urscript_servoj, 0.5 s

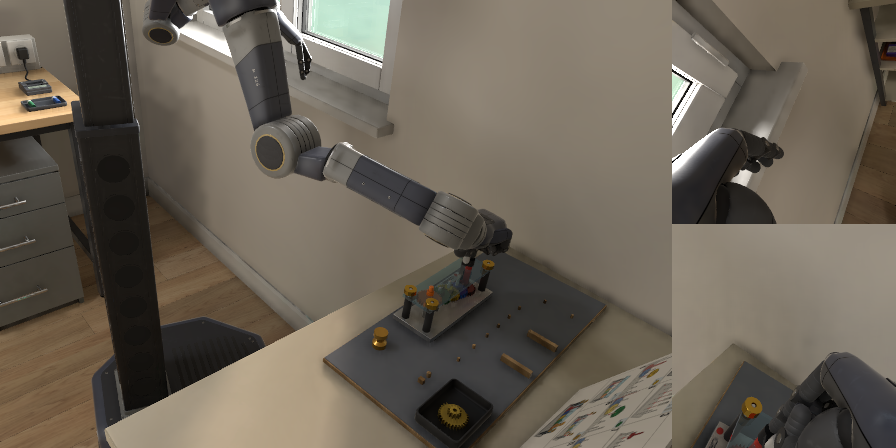R joints 63 31 -6 51 61 -80 -87, 453 -497 108, 28 21 -94, 89 32 33, 0, tips 21 45 80, 17 48 125, 6 43 74, -10 40 66, -23 39 60. L joints -92 -39 77 137 34 -93 19, 315 177 253, -16 6 -98, -93 34 17, 96, tips 15 12 123, 21 -106 124, 4 -106 125, -13 -107 122, -28 -104 102. Torso joints 733. Base. Camera -163 -1142 671, 39 76 -53, 91 -41 8
servoj([1.0996, 0.5452, -0.1033, 0.8861, 1.0581, -1.4018, -1.5191]) # right
rq_move(255) # right
set_thumb([0.021, 0.045, 0.080]) # right
set_index([0.017, 0.048, 0.125]) # right
set_middle([0.006, 0.043, 0.074]) # right
set_ring([-0.010, 0.040, 0.066]) # right
set_little([-0.023, 0.039, 0.060]) # right
servoj([-1.5978, -0.6734, 1.3488, 2.3882, 0.5924, -1.6242, 0.3387]) # left
rq_move(0) # left
set_thumb([0.015, 0.012, 0.123]) # left
set_index([0.021, -0.106, 0.124]) # left
set_middle([0.004, -0.106, 0.125]) # left
set_ring([-0.013, -0.107, 0.122]) # left
set_little([-0.028, -0.104, 0.102]) # left
set_torso([0.733])
set_base([0.000, 0.000, 0.0000])

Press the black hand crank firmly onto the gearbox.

servoj([1.0953, 0.5547, -0.0998, 0.8362, 1.0621, -1.3820, -1.5530]) # right
set_thumb([0.022, 0.045, 0.080]) # right
set_little([-0.022, 0.039, 0.060]) # right
servoj([-1.6102, -0.6708, 1.3566, 2.3837, 0.5907, -1.6283, 0.3412]) # left
set_base([0.000, 0.000, 0.0002])
